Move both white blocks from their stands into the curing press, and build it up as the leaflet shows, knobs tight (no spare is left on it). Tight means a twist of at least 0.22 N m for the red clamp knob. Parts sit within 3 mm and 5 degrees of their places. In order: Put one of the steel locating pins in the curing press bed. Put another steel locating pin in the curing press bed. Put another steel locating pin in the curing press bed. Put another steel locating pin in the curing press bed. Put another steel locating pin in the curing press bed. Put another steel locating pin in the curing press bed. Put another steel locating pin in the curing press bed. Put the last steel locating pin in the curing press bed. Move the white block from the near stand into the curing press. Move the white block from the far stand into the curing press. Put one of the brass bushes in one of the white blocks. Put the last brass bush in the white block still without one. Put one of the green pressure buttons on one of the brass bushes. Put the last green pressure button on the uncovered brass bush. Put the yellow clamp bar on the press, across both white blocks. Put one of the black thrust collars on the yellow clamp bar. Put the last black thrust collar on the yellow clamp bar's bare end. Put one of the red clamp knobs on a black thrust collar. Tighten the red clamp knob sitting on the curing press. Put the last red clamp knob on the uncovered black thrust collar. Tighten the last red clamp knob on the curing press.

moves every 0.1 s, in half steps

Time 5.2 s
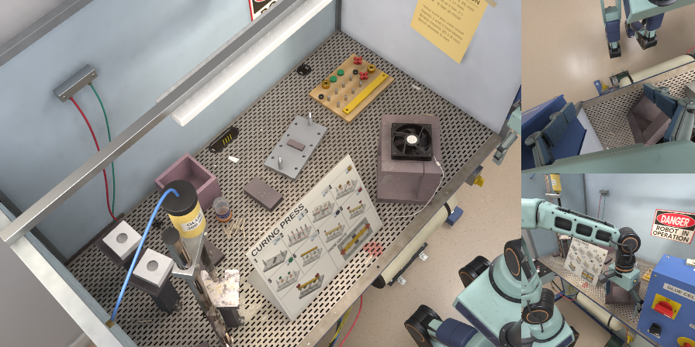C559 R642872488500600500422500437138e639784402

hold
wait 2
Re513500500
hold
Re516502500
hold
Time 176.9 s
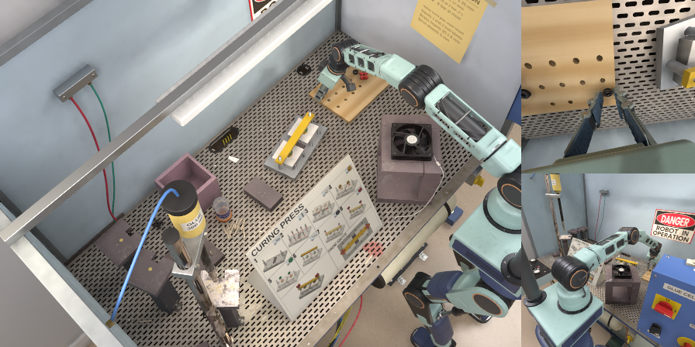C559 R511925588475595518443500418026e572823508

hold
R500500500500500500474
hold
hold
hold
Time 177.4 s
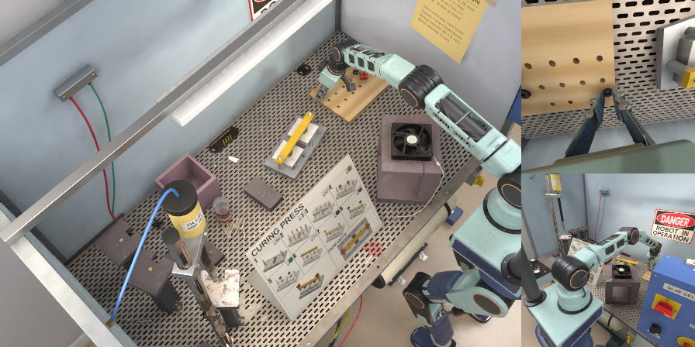C559 R511925588475595518443500418019e572823508

hold
hold
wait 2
R500492500
R500482500
R500472500
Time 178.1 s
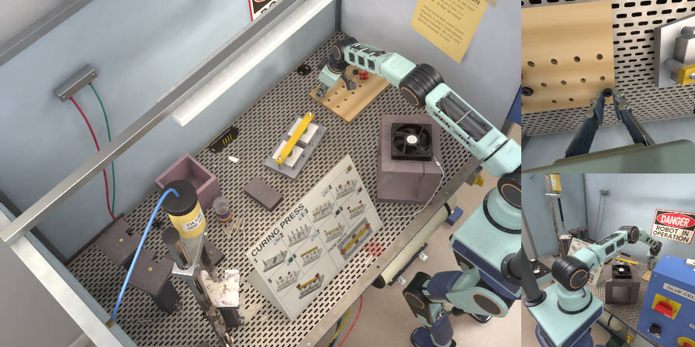C559 R511923588475595518443500418018e573822508

R501468499
R500468500
R500476500
R500486500
hold
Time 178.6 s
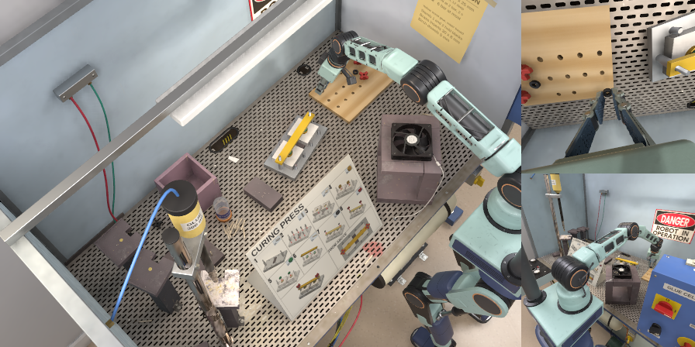C559 R511916587475595518443500418018e573817507

hold
hold
R494494489500502500500e489488483
R490482473500504500500e483468472
R482460456501506499500e482446462
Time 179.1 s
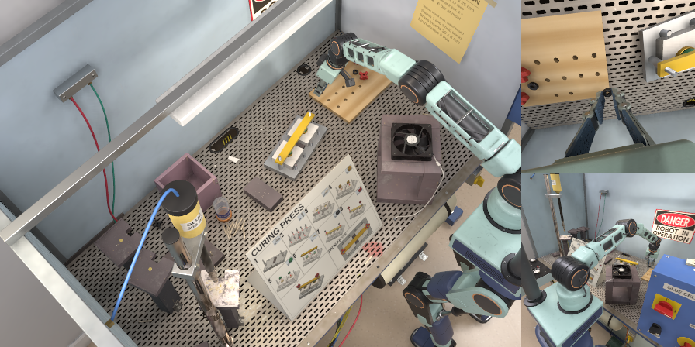C559 R510914584475595519442500419018e571814504

R478444443501510499500
R473436433499512499500
R475434429499514499500
R475436429499514499500
R472446426499512499500
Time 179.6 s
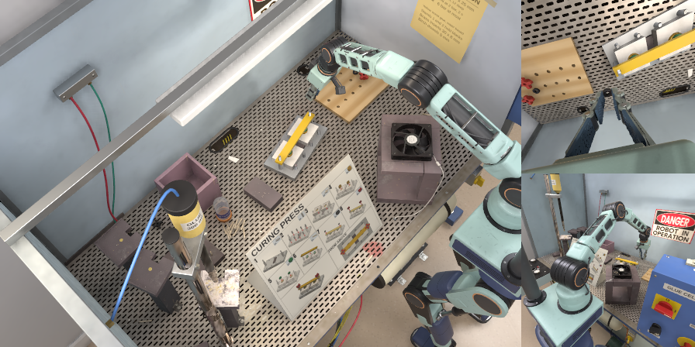C559 R503896565477595522432500426018e567795488

R478476440499508499500
R485508462500504500500
R492526480500502500500
R499528493
R500518500
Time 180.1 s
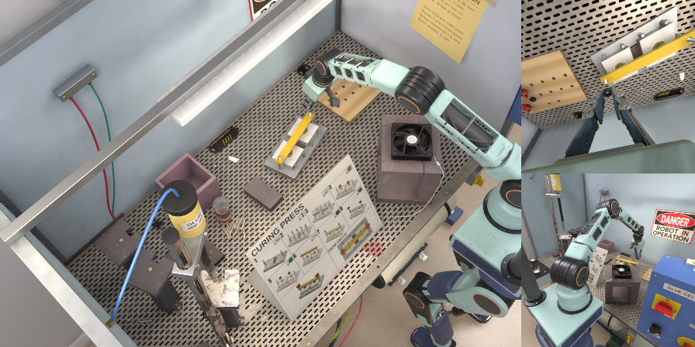C559 R500899558478595522430501429018e564792481

hold
hold
hold
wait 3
R501512499
R501522499
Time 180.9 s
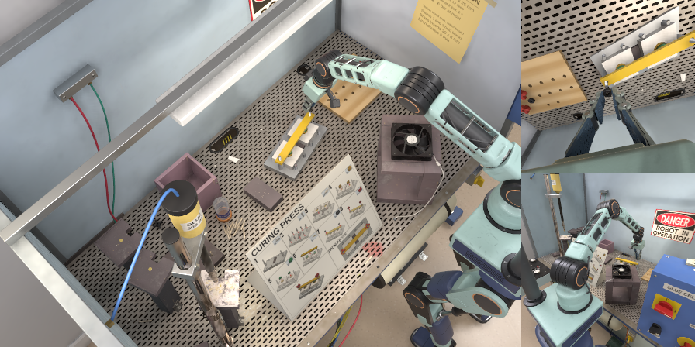C559 R500901557478595522430501429018e564793481

R503524500
R501520501
R500516500
R500512500
R500506500
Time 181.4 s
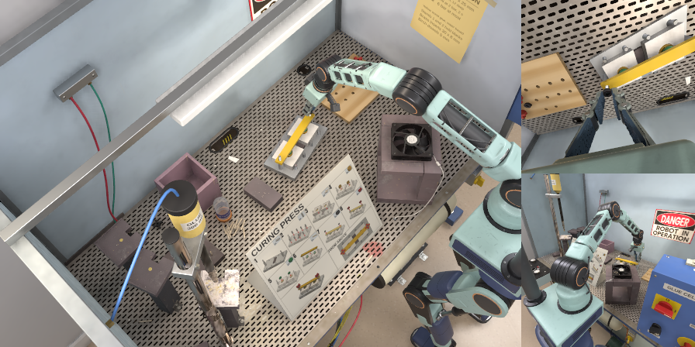C559 R500906557478595522430501429018e563795482

hold
hold
R500510500
R500518500
R500520500
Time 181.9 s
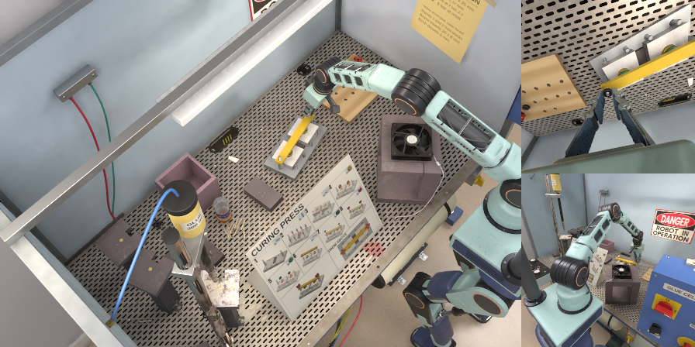C559 R500908557478595522430501429018e563797483

R500518500
R500512500
hold
hold
R500504500500500500515
R500504500500500500507
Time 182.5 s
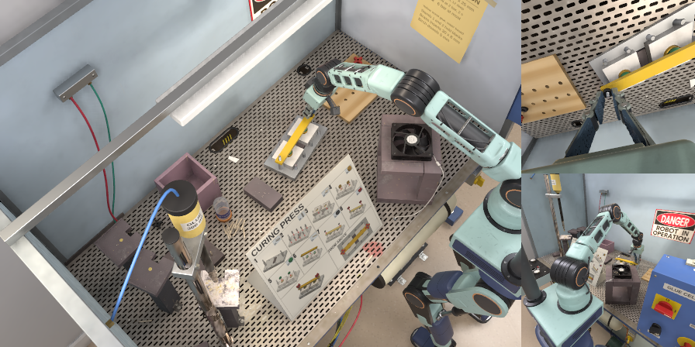C559 R500910558478595522430501429019e562798483

hold
hold
R499500499
hold
hold
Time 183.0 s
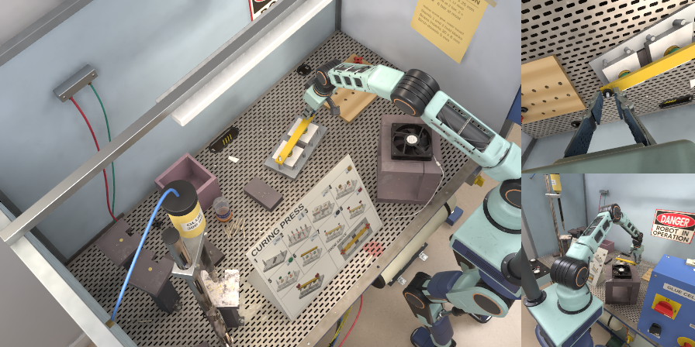C559 R500910557478595522430500429026e562798483

hold
R500482500
R501464501
R508452511
R518452524500498500500
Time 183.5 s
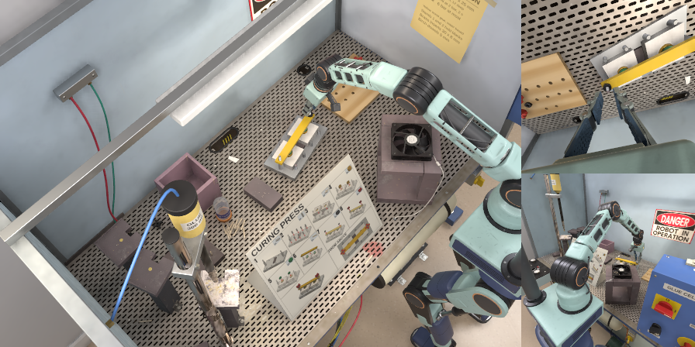C559 R501904558478595522430501429026e564794483

R539462551501498501500
R558478572503498503500e532492538
R567494585503496503500e535504550
R567504588503496503500
R569512589503496503500
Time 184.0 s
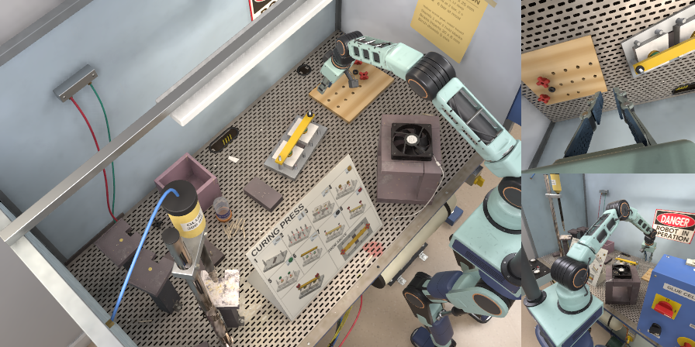C559 R516899577476594524432501427026e573793493

R567518588503496503500
R567522588503496503500
R567524585503496503500
R566526587504496504500
R563526584504496504500
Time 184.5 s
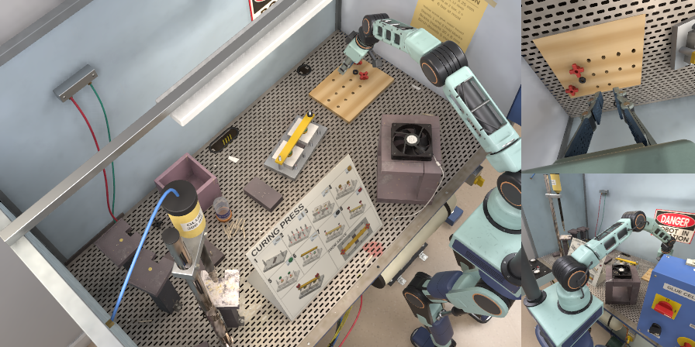C559 R535905601472593525435501424026e585804510

R553530571503498503500
R541534553
R521536527501500501500
R507534510
R499520501
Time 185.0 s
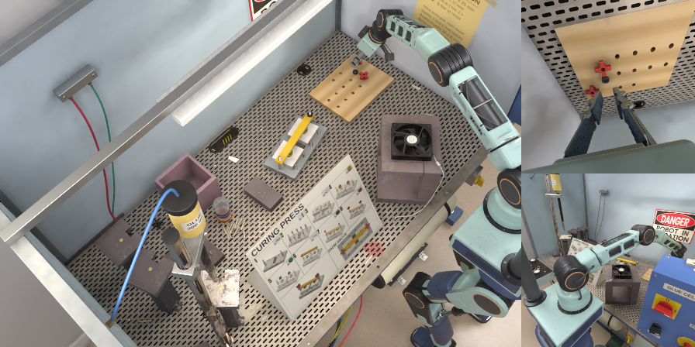C559 R544914613471592525436501423026e592816519

R499506501
hold
hold
hold
R500512500
R500524500
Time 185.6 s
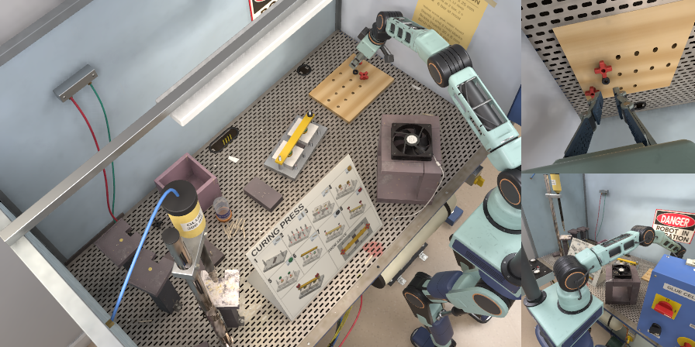C559 R544916613471592526436501423026e592817519

R501536501
R501540501501498501500
R500536500
R500526500
R500512500
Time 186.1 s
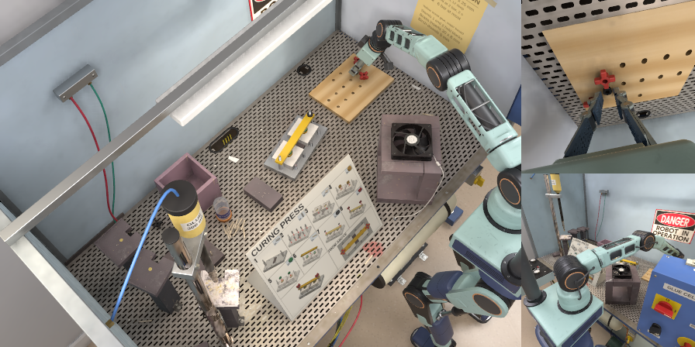C559 R544925613470592526437501422026e592823521

hold
hold
hold
R500500500500500500474
hold
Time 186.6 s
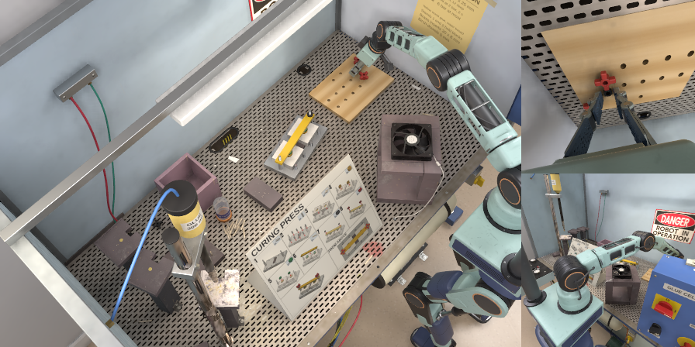C559 R544925613470592526437501422026e592823521

hold
hold
hold
hold
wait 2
R500492500
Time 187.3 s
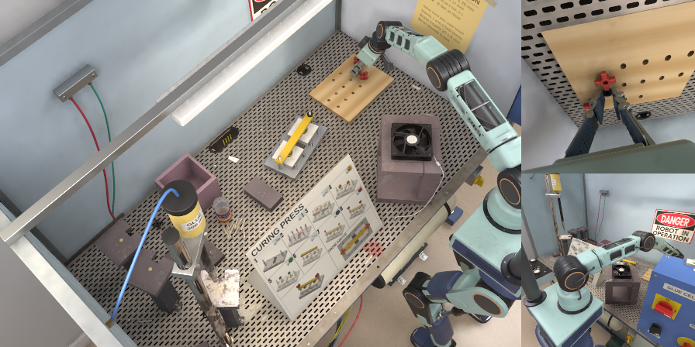C559 R544925613470592526437501422018e592823521

R500482500
R500472500
R500470500
R500470500
R499476499
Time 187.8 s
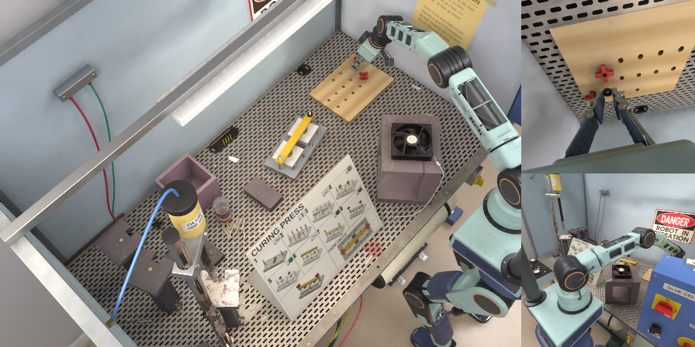C559 R544918613470592526437501423018e592818520

R499486499
hold
hold
R492492489
R482482476e482470482
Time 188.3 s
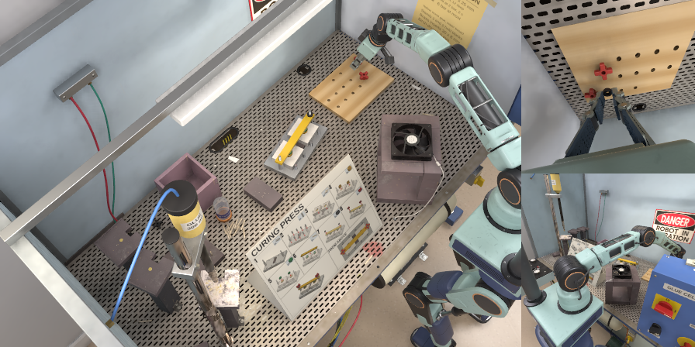C559 R543916612470592526437501423018e592816519

R466470455
R456466436499498499500
R449464423
R445466419499498499500
R444470418
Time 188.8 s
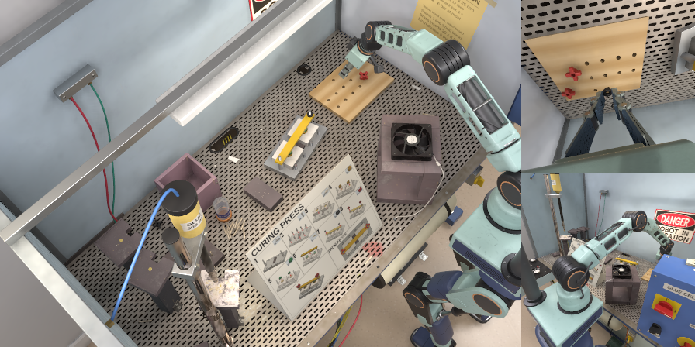C559 R531907595470592526438501422018e584800508

R442472416499498499500
R442474416499496499500
R442474416
R442476416499498501500
R442478416499498501500
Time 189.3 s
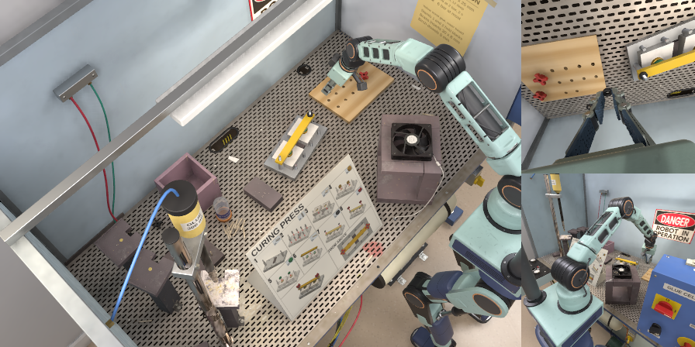C559 R515900572469592525439501421018e577788493

R441482415
R440482416499496499500
R440484416e468486439
R440484416500498500500e469488438
R440486413500498500500e472492440
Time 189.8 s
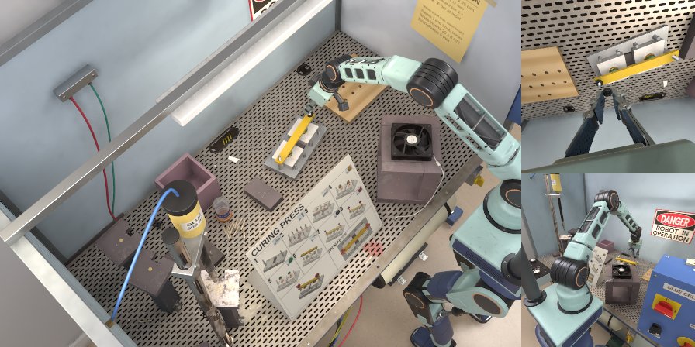C559 R498895549468592524441500419018e569783477

R441488415e473496442
R440490413500498500500e475498443
R440494416500496500500e473504445
R440498416e475510446
R441502418
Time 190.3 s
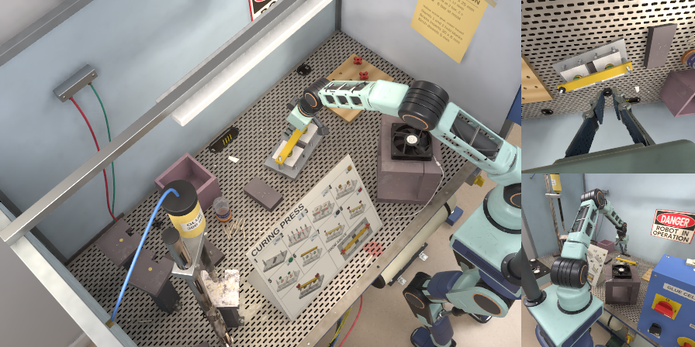C559 R482893525468592523443500418018e562783461

R452514432
R468526453500498500500
R483532474
R494530491
R500518500
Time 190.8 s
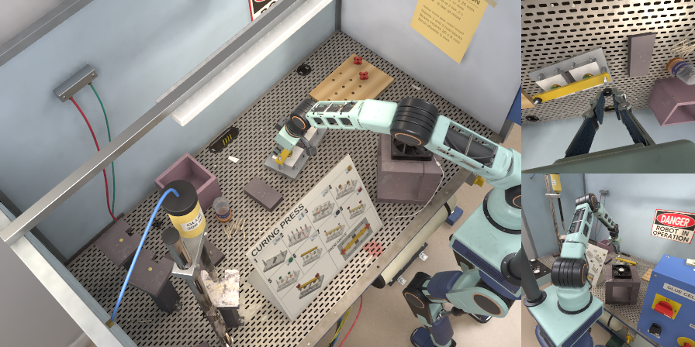C559 R474899514468592523443501418018e557788455

hold
hold
R500500500
hold
R500500500
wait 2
R500510500
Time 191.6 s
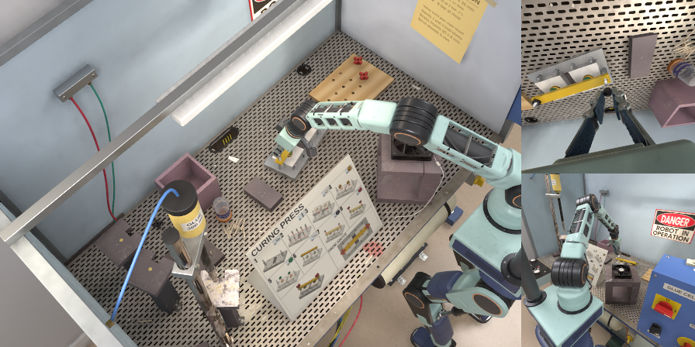C559 R474900514468592522443500418018e557788456

R503520500
R503522500
R500518500
R500516500
R500514500
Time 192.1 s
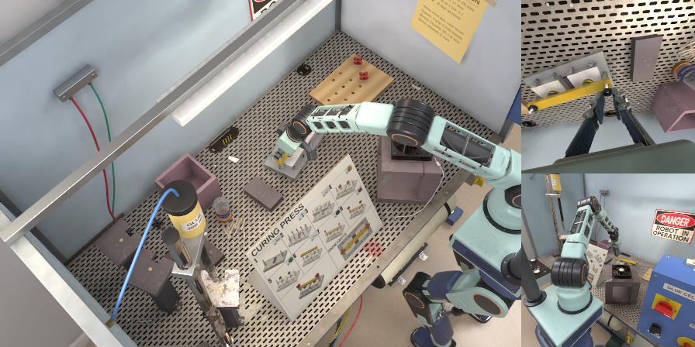C559 R474905515468592523443500418018e556791457

hold
hold
hold
R500508500
R500518500
R500522500
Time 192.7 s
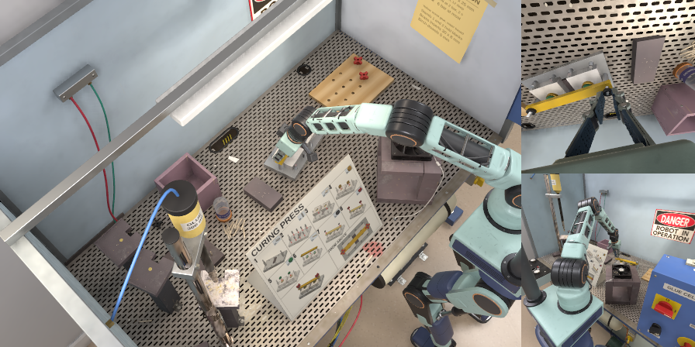C559 R474908514468592522443500418018e555792457

R500518500
R500512500
hold
hold
R500504500500500500515
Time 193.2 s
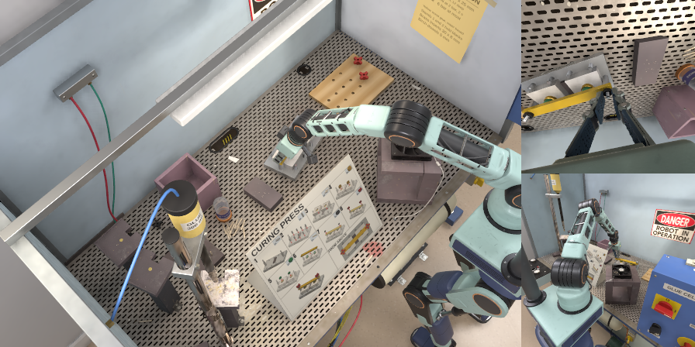C559 R474910515468592523443500418018e554793458

R500504500500500500507
hold
R500500500
hold
hold
R500482500
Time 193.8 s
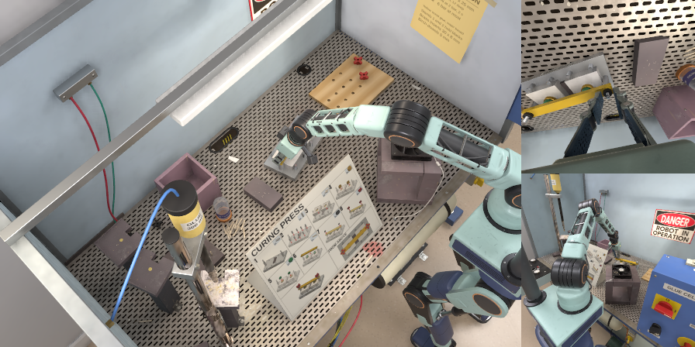C559 R474910515468592523443500418025e554794458

R501464501
R506452509500502500500
R514452523500504500500
R531460551500506500500
R548470577501510501500
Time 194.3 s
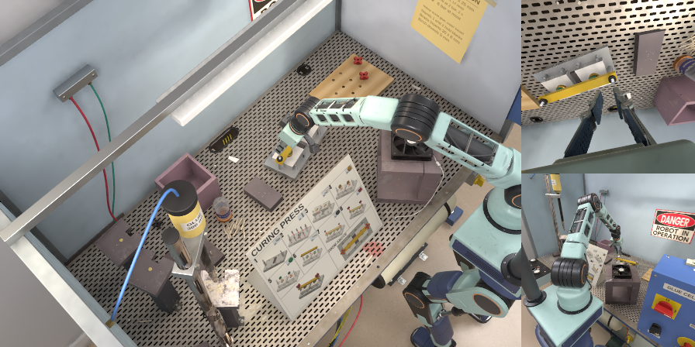C559 R478899520468592524441500419026e559787459

R558482589501512501500
R559490594501512501504
R559498594500512500500
R560502595501514501509e515502544
R560504592501514501500e514506542
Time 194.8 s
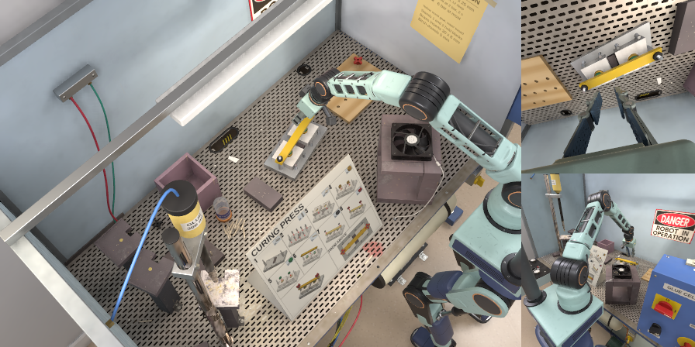C559 R494897545470591528432500427035e565785471

R562506594501514501506e517508548
R560508592501514501500e518512550
R562510594503514503505e517516548
R560510592503514503500e517520548
R560512592503514500500e518522550
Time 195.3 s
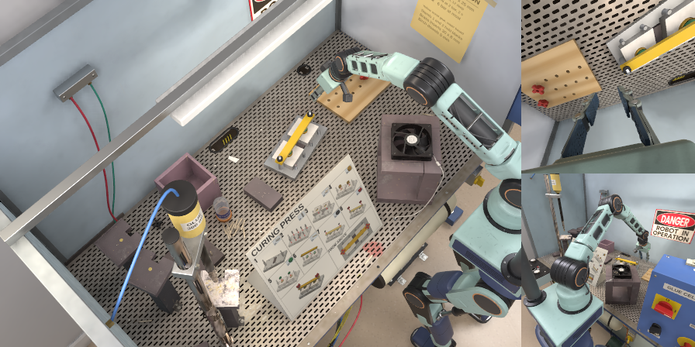C559 R511899571472590533423500436046e570788485

R559514591503514500500e518526550
R560514592503516503500
R563514592503514503500
R562514591503514500500
R560516589503514500500
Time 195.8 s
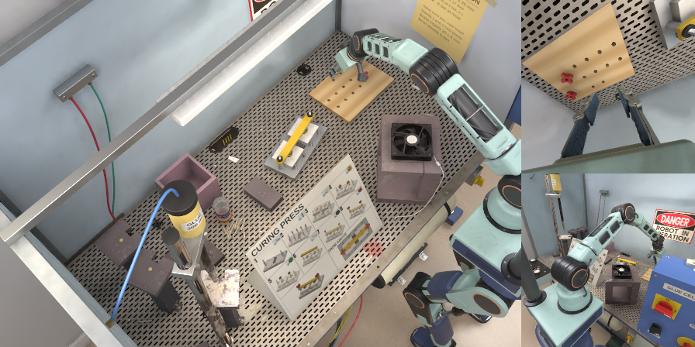C559 R528903596477590538415500447046e575797499

R560518589504512501500
R562518591503512503500
R560518589501512501500
R549524572501510501500
R536530554503506500500
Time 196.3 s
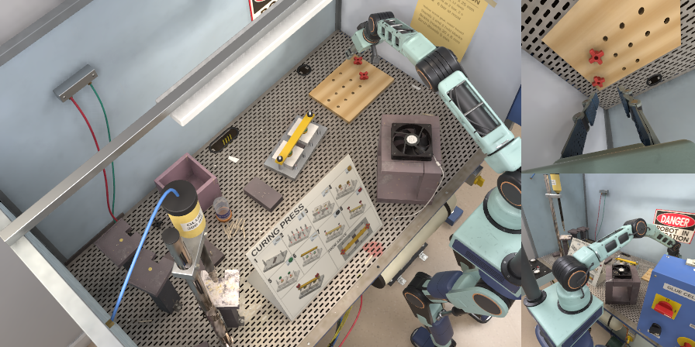C559 R544908619480589541410500457046e583813513

R520534531
R506532511
R500520500
R500506497501502501500
R499500499
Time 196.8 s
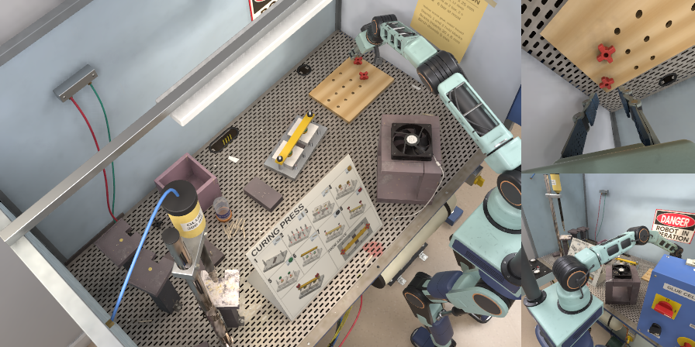C559 R547915623481589542409500458046e585819516

hold
hold
hold
R500504500500494500500
R501508501500486500500
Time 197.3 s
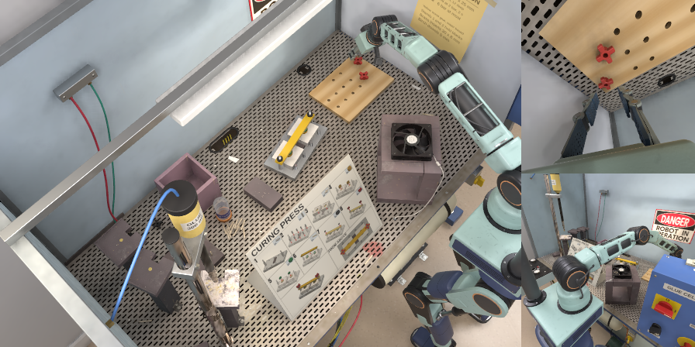C559 R547915623480588542410500456046e585819516

R503512503500482500500
R501514501500478500500
R501522501501478501500
R501526501501480501500
R500532500500486500500
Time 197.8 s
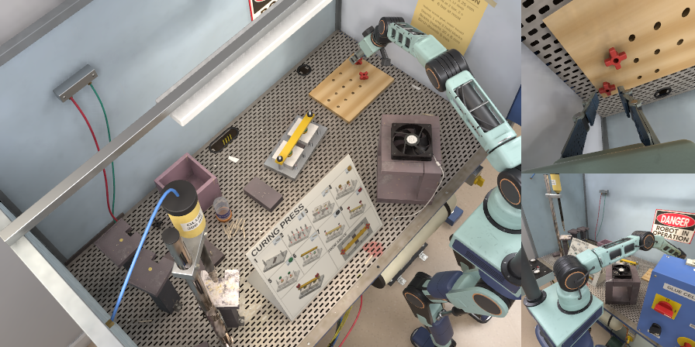C559 R547921623472588538420501439046e591823520

R500532500
R500520500
R500506500
hold
R500500500500500500460
R500500500500500500460
